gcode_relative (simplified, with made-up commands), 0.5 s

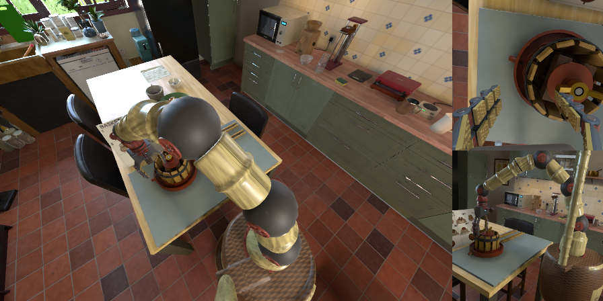R 521 388 206, 0 0 -100, 44 -90 0, 93. Base. Camera 45 173 911, 53 -19 -82, -33 -94 0

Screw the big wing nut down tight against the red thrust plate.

G91 G1 X35.4 Y-20.1 Z-1.0 A0.3 B0.0 C13.7 S93.3
